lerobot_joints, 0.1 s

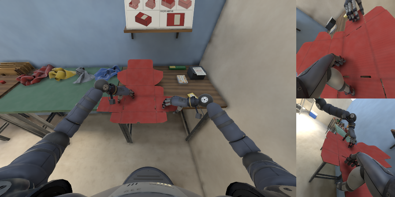R joints 23 38 -26 97 89 -61 -54, 509 -137 880, 12 36 -93, 29 88 37, 68, tips 15 5 125, 21 88 125, 4 88 125, -12 89 121, -27 90 109. L joints 37 31 -32 92 57 -71 -35, 588 165 885, 17 8 -98, -48 88 -1, 91, tips 11 5 125, 20 -102 125, 4 -100 125, -12 -101 122, -28 -99 105. Torso joints 716. Base. Head 1 49. Camera 125 -1 1425, 66 1 -75, 1 -100 0
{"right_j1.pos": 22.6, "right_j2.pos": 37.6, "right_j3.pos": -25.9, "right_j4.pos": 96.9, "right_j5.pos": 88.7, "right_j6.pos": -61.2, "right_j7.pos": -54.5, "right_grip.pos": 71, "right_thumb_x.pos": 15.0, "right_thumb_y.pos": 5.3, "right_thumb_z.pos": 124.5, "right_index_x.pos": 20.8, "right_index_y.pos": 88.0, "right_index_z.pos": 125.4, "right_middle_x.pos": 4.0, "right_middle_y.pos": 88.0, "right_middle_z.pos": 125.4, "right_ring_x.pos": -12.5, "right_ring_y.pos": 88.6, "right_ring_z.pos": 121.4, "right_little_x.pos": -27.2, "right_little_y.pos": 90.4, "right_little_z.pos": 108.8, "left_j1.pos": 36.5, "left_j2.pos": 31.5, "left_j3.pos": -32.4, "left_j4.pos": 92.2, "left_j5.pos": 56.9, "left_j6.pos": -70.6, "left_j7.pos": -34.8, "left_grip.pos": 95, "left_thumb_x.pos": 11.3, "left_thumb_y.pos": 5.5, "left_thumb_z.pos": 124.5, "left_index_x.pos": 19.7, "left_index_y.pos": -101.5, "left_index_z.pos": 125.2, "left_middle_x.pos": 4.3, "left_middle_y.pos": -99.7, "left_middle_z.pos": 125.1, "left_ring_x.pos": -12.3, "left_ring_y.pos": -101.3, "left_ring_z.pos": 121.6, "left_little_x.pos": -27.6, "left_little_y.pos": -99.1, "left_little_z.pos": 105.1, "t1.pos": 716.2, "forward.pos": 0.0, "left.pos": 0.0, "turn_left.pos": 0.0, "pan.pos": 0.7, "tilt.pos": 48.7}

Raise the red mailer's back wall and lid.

{"right_j1.pos": 22.9, "right_j2.pos": 37.4, "right_j3.pos": -26.2, "right_j4.pos": 96.5, "right_j5.pos": 88.6, "right_j6.pos": -61.4, "right_j7.pos": -54.4, "right_grip.pos": 70, "right_thumb_x.pos": 13.3, "right_thumb_y.pos": 5.0, "right_thumb_z.pos": 124.5, "right_index_x.pos": 20.8, "right_index_y.pos": 88.1, "right_index_z.pos": 125.4, "right_middle_x.pos": 3.9, "right_middle_y.pos": 87.9, "right_middle_z.pos": 125.4, "right_ring_x.pos": -12.6, "right_ring_y.pos": 88.7, "right_ring_z.pos": 121.5, "right_little_x.pos": -27.1, "right_little_y.pos": 90.5, "right_little_z.pos": 109.0, "left_j1.pos": 35.8, "left_j2.pos": 31.3, "left_j3.pos": -32.7, "left_j4.pos": 90.8, "left_j5.pos": 56.7, "left_j6.pos": -69.9, "left_j7.pos": -35.5, "left_grip.pos": 79, "left_thumb_x.pos": 15.2, "left_thumb_y.pos": 3.1, "left_thumb_z.pos": 125.4, "left_index_x.pos": 20.7, "left_index_y.pos": -98.1, "left_index_z.pos": 126.2, "left_middle_x.pos": 4.3, "left_middle_y.pos": -99.2, "left_middle_z.pos": 125.9, "left_ring_x.pos": -12.2, "left_ring_y.pos": -101.1, "left_ring_z.pos": 121.6, "left_little_x.pos": -27.8, "left_little_y.pos": -100.3, "left_little_z.pos": 104.0, "t1.pos": 715.5, "forward.pos": 0.0, "left.pos": 0.0, "turn_left.pos": 0.0, "pan.pos": 0.5, "tilt.pos": 48.7}
